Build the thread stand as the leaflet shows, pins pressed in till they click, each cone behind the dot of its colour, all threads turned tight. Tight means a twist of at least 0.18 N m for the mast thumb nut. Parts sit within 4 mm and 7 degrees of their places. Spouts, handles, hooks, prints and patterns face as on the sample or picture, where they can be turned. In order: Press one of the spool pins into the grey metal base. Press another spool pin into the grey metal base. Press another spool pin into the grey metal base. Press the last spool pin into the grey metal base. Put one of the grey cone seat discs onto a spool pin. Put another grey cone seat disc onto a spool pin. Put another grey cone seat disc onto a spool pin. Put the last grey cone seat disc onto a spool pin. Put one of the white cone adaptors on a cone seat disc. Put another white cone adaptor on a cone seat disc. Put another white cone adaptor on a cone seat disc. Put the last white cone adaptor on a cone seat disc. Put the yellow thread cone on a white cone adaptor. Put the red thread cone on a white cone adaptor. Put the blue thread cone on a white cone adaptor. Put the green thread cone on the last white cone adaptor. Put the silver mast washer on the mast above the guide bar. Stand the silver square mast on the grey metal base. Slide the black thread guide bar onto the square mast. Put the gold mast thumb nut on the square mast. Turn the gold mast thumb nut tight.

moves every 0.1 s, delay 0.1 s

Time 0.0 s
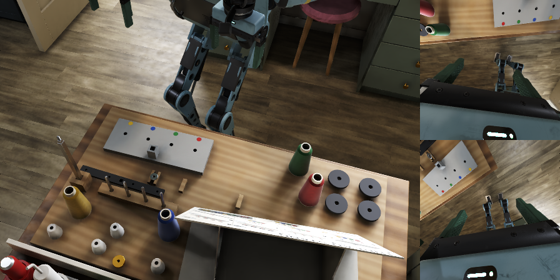C555 R444665458500600500419499559110e397623518 L524670426499600500419499559110e599624440

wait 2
L501500499
L502500499500499500500
L503499498500498501500
L505499497500498501500e505502504
L506499496500497501500e506501505
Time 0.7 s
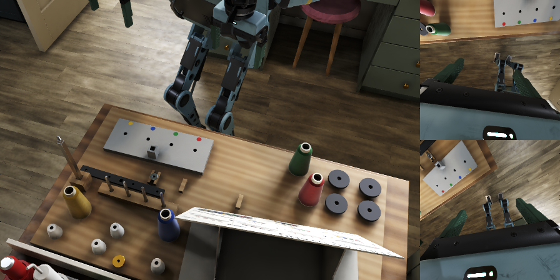C555 R444665458500600500419499559110e397623518 L525670426498600501418498558110e600625441

L507499496500497502500e508503505
L508499495500496502500e509505505
L510499494500496502500e510507505
L510499494500496502500e510507506
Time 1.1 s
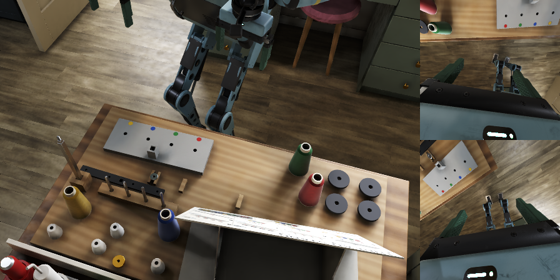C555 R444665458500600500419499559110e397623518 L528670424496600501415496553110e604627443

L511499494501495503500e511508506
L512500494501495503500e512510506
L512501494501495504500e512512506
L512502494502495504500e512513506
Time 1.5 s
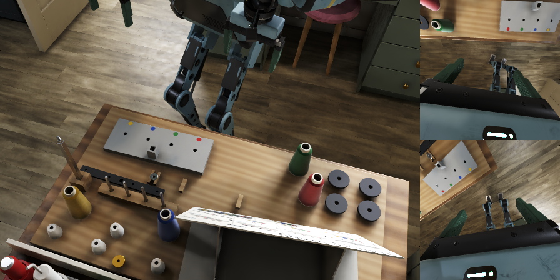C555 R445665458500600500419499559110e397623518 L533670421491600501412491547110e609632445

L511502494502495504500e511513505
L511503494502495504500e510514504
L510504494502495504500e510516504
L509505494502496505500e509518503
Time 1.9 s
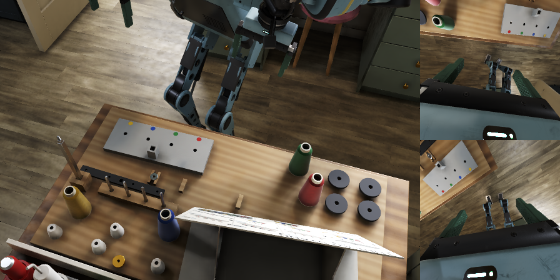C555 R444665458500600500419499559110e397623518 L538671418484599504410484540110e614638447

L508506494503497505500e508519501
L506507495503497505500e507519500
L504508495503498505500
L502508495503499505500e503519497
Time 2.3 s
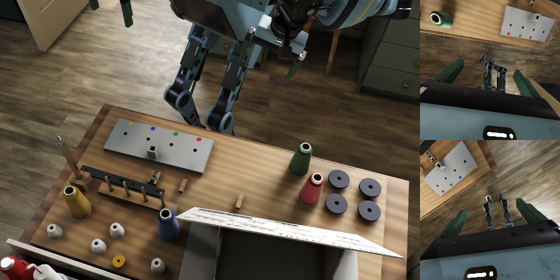C555 R445665458500600500419499559110e397623518 L540674416476597508410475535110e617647447

L500509496503499505500e501521495
L498509496503500504500e499520493
L495508496503501504500e497519491
L493508497503502504500e496518490
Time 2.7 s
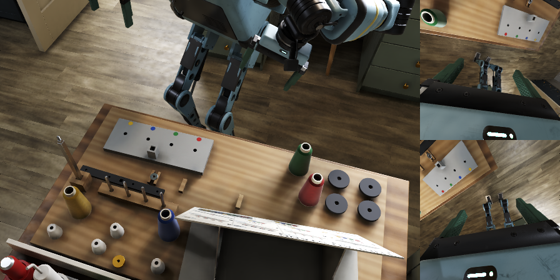C555 R445665458500600500419499559110e397623518 L540678414470595512412467533110e617656444

L491507497503502503500e493516488
L489506497503503502500
L487506498502504502500
L486505498501504501500e489510486
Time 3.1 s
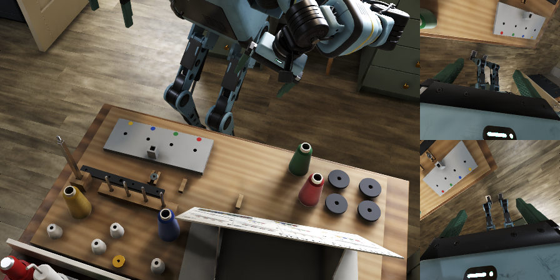C555 R444665458500600500419499559110e397623518 L535681413466592518415462536110e613663439

Re501498500 L485504498501504501500e487507485
Re501499500 L484502498501505500500e487503486
L484500498500506499500e485502484
Re501499500 L483499498499506498500e484498485
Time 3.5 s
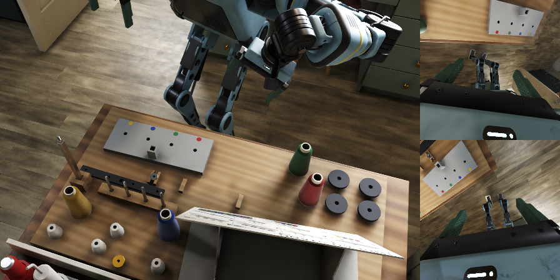C555 R445665458499600501419499559110e397623518 L528682412468592521417461541110e607665433

L484500499499505498500e486496486
Re500500500 L486498499498505497500e486494488
L487497499498504497500e486492488
Re501499500 L488496498497504496500e486490490
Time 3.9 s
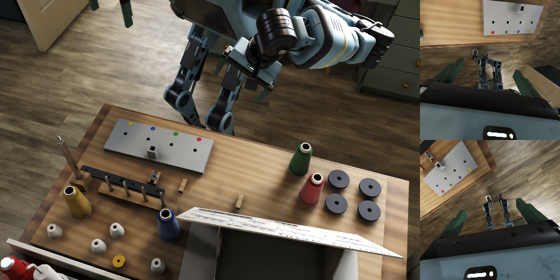C555 R445665458500600500419499559110e397623518 L521681412474594521420466549110e601662427

L489496498497504496500e486488492
Re499503499 L490495498496503496500e488487492
L492495498496503495500e489487494
L493495498496503495500e489485495
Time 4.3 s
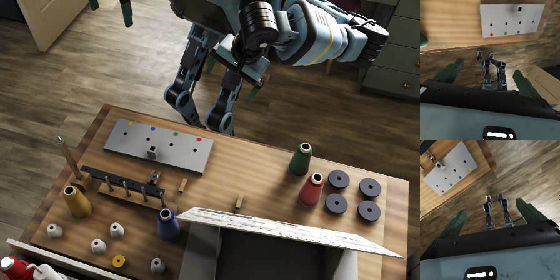C555 R444665458500600500419499559110e397623518 L517679411481597517420475555110e595657424

L494493497496502495500e489483496
L496493497496501495500e491486497
L497494498496501496500e492487498
L497494497496501496500e493486499
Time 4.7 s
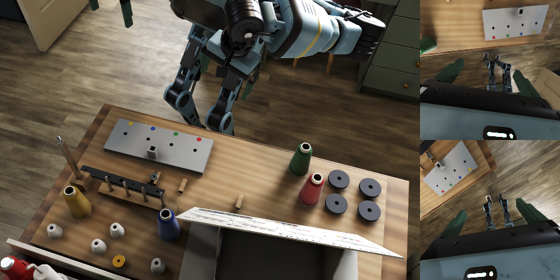C555 R444665458500600500419499559110e397623518 L515676410489599511420484558110e591650422

L498494497496501496500e494486500
L499494497496500496500e496487501
L500494497497500497500e496489501
L500495498497500497500e496490501
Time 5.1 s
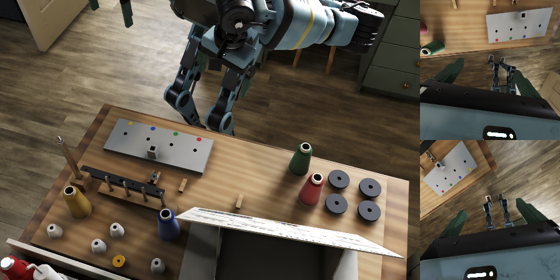C555 R444665458500600500419499559110e397623518 L514673408495600505420493559110e589644423

L501496498497500497500e496491501
L501496498498500498500e498491502
L500497498498499498500
L500498499
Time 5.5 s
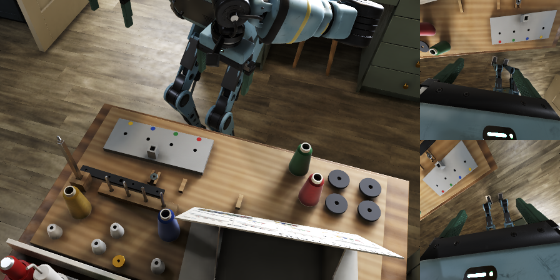C555 R444665458500600500419499559110e397623518 L514671407499600501420498560110e588641423

L501499499499500499500
hold
L500499500
hold
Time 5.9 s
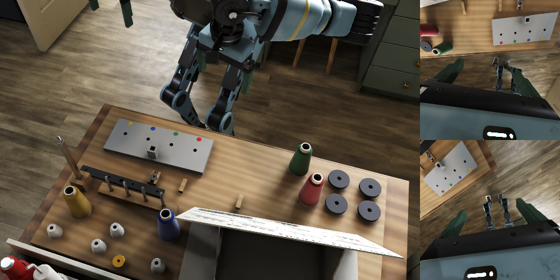C555 R445665458500600500419499559110e397623518 L514671407500600500419500559110e587640423

hold
hold
B503500503
B513502514
B528505531
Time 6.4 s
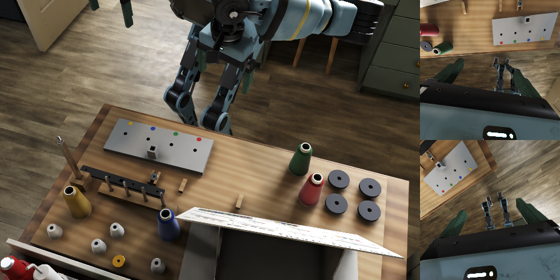C555 R445665456499600500418500557110e396623514 L516670406500600500418500558110e588640422

B541508546
B551510556
B555511560
B554511560
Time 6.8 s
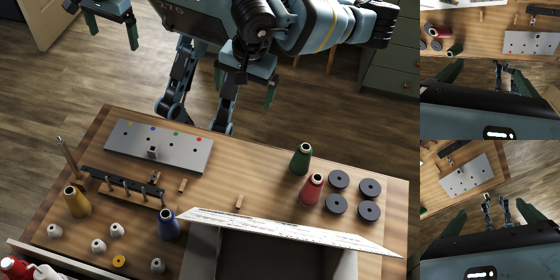C555 R451665426500600500410499543110e394623477 L529671388500600500410500544110e599640417

B548509553
B538507543
B524504528
L500499503 B509502511
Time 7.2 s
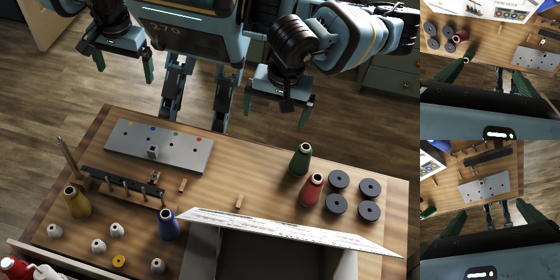C555 R461666403499600501405499531110e397623446 L543671375500600500405500531110e607640414

hold
hold
hold
hold
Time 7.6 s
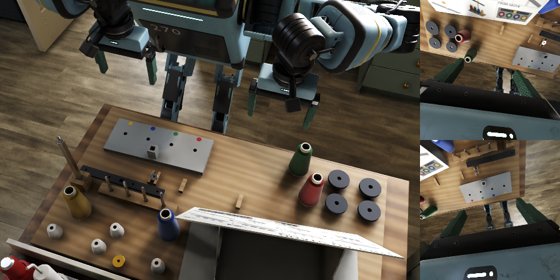C555 R461665404499600500405499531110e397623446 L543671377500600500405500531110e608640414

hold
hold
hold
R499497494
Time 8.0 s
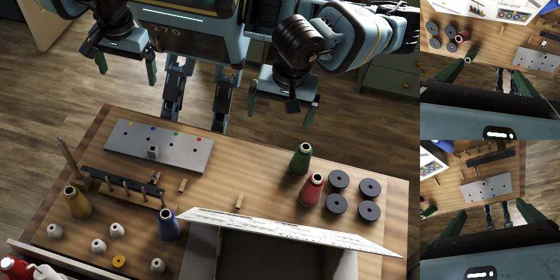C555 R461665404499600500405499531110e397623446 L543671377500600500405500531110e608640414

R497497485500500500460
R495505474500500500460
R493515464500500500460
R491521458500500500460
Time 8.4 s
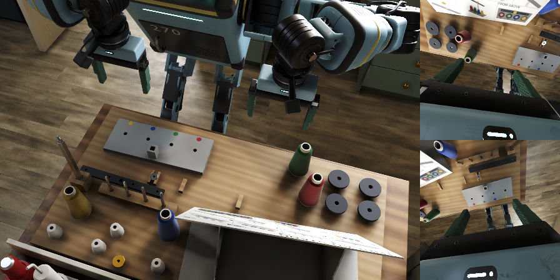C555 R459667393500600500405500531081e401627442 L543671377500600500405500531110e608640414

R491524457500500500460e515516486
R492530459499500500461e515517486
R493534464
R494540470
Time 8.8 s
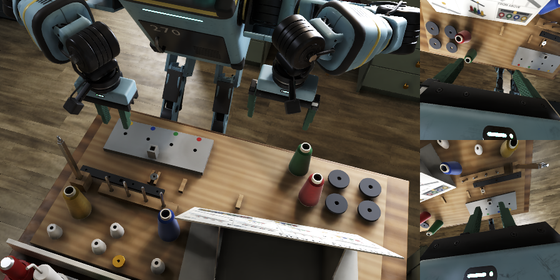C555 R455680375500600500405500531028e407635435 L543671377500600500405500531110e608640414

R495545476
R496547483
R498548488e501524493
R499548493e499522495
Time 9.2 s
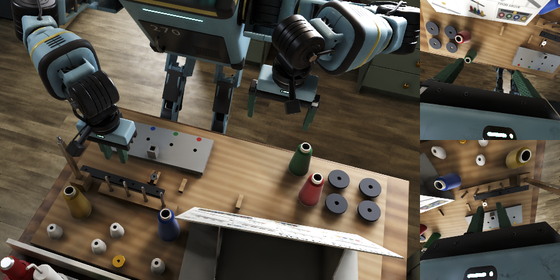C555 R453701367500600500405500530028e409647431 L543671377500600500405500531110e608640414

R499543497500501500500e498519497
R499532499
R500521499
R501510500
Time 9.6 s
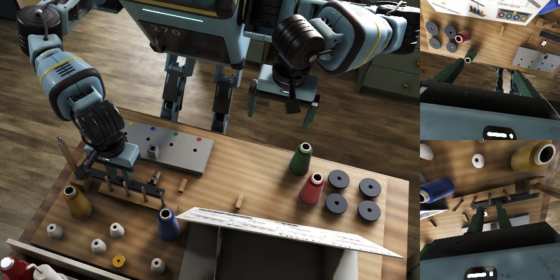C555 R453715366500600500405500531028e408654429 L543671377500600500405500531110e608640414

hold
R500500500
hold
R499501500
R500506500
R501513501
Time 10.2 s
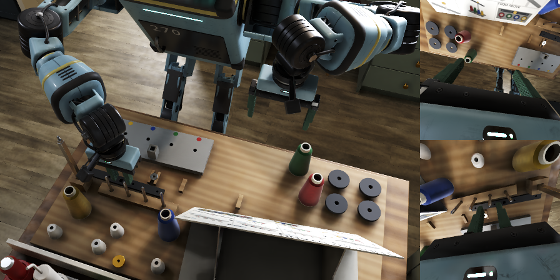C555 R453716366500600500405500531028e408655429 L543671377500600500405500531110e608640414

R501519501
R500523500
R500522500
R500517500
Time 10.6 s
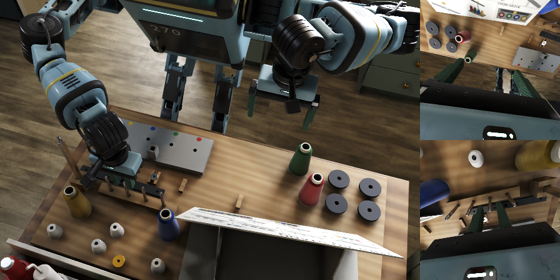C555 R453725367500600500405500531028e408660429 L543671377500600500405500531110e608640414

R500511500
R500506500
R500503500
hold
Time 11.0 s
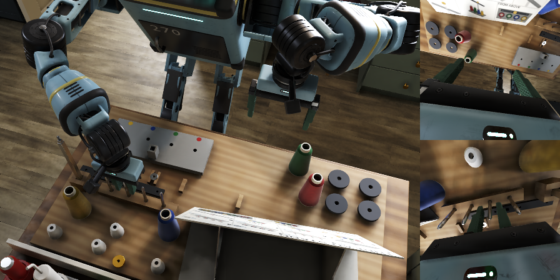C555 R453729367500600500405500531028e408662429 L543671377500600500405500531110e608640414

R500500500500500500472
hold
hold
hold
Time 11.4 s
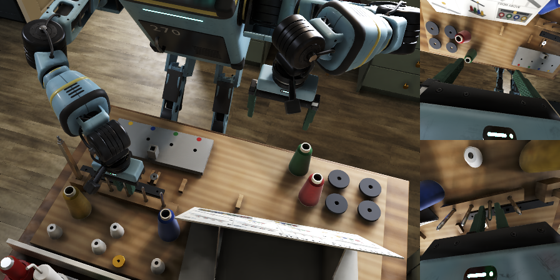C555 R453730367500600500405500531008e408662429 L543671377500600500405500531110e608640414

hold
hold
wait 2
R500491500
R500482503e497486502
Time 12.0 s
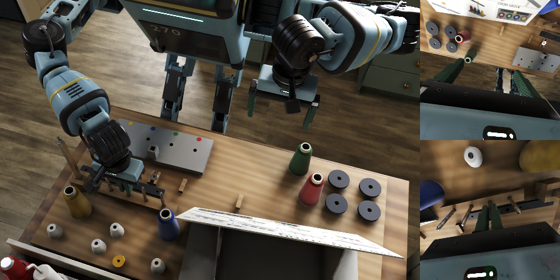C555 R453728367500600500405500531007e408661429 L543671376500600500405500531110e608640414

R503480516
R506484531
R508489543
R509495551e473486513
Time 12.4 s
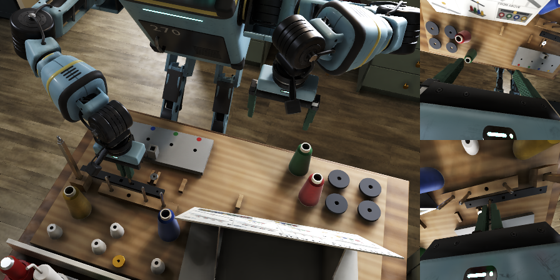C555 R455721379500600500405500531007e400654432 L543671377500600500405500531110e608640414

R510497554e477486512
R510498554e482489511
R510500553e486490509
R509500548
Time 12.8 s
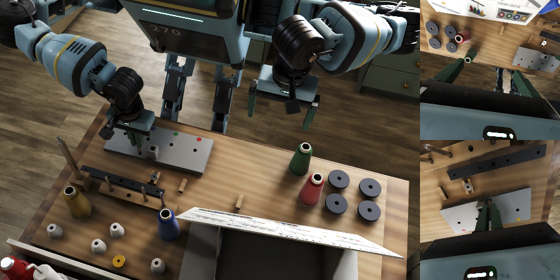C555 R460720402500600500405500531007e392649437 L543671377500600500405500531110e608641414

R507504535
R504507520
R502506510
hold
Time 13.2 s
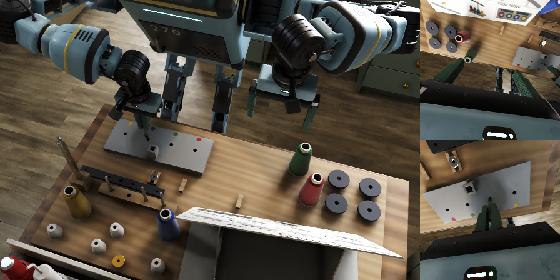C555 R462722413500600500405500531007e391649438 L543671377500600500405500531110e608640414

hold
hold
R501505500
R501509500
R500510500
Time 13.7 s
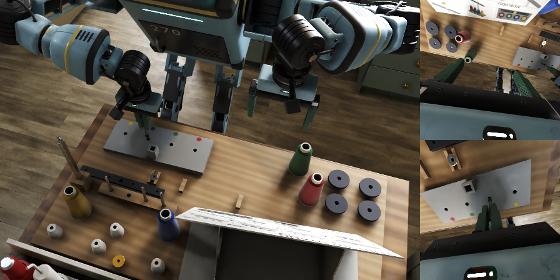C555 R462724413500600500405500531007e391650437 L543671377500600500405500531110e608640414

R500509500
R500508500499500500500
R500507500
R500508500
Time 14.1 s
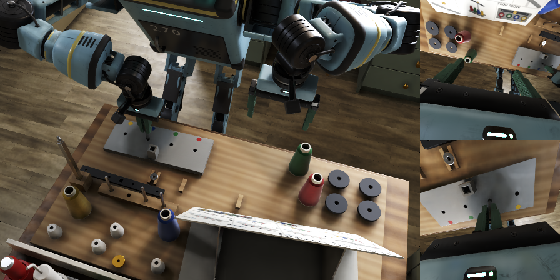C555 R462727413500600500405500531007e391652437 L543671377500600500405500531110e608640414

R500509500
R500510500
R500511500
hold
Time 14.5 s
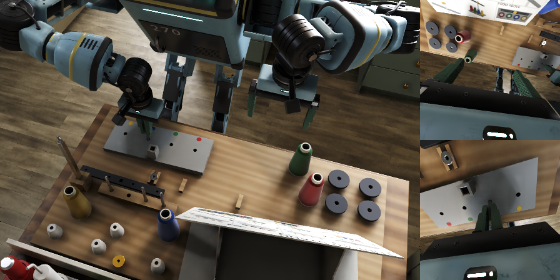C555 R462729413500600499405500531007e391653436 L543671377500600500405500531110e608640414

hold
hold
R500500499
hold
hold
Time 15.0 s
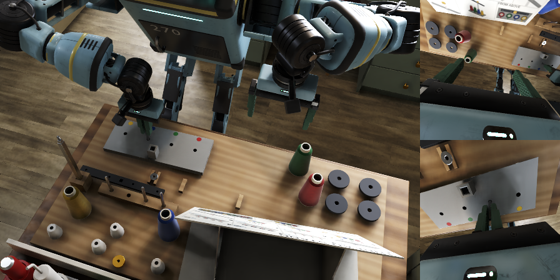C555 R462729413500600500405500531007e391653436 L543671377500600500405500531110e608641414

hold
R500501499499500500514
hold
hold
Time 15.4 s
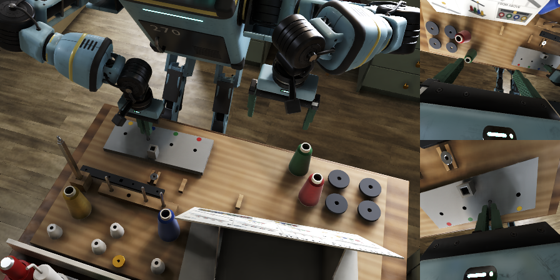C555 R462729413500600499405500531017e391653436 L543671377500600500405500531110e608640414

hold
R500498500
R499494499501500500500
R495489491
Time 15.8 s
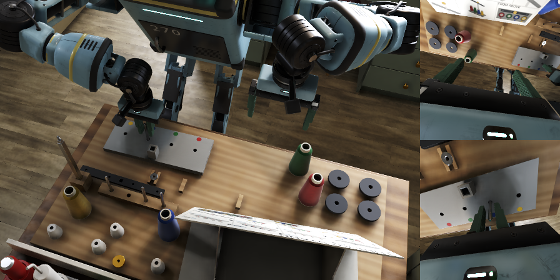C555 R462729413500600499405500531021e391653437 L543671377500600500405500531110e608640414

R488485476
R482483464500500500507
R479484457e498497501
R478485454e502496500
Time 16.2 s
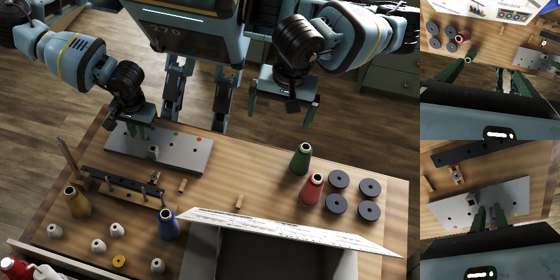C555 R456722401500600500405500531028e390651438 L543671377500600500405500531110e608640414

R478486454e505498497
R478487455e508501495
R479488457e511501494
R482492463
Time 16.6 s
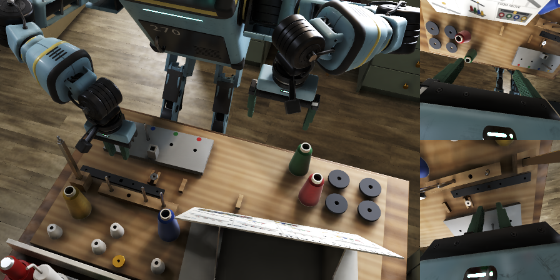C555 R446716381500600500405500531028e394651436 L543671377500600500405500531110e608641414

R488499474
R493504485
R497503494
hold
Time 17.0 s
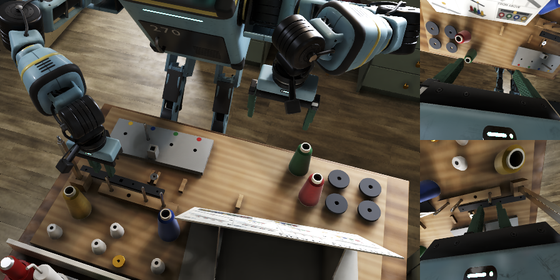C555 R441716371500600500405500531028e397653434 L543671376500600500405500531110e608640414

hold
R500507500
R500514500
R500520500
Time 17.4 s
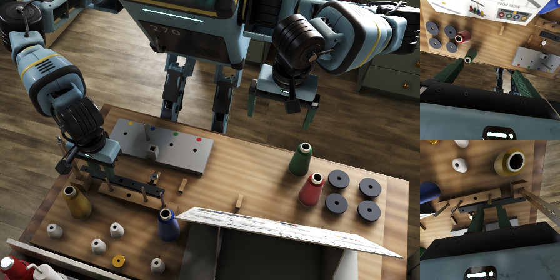C555 R441718371500600500405500531028e397655434 L543671377500600500405500531110e608640414

R500523500
R500522500
R500519500e501507499
R500512500
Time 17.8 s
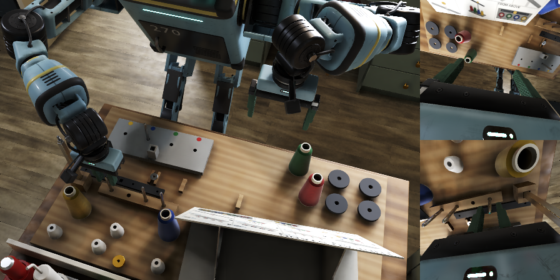C555 R441727371500600500405500531028e397660433 L543671377500600500405500531110e608640414

R500506500
R500503500
hold
hold
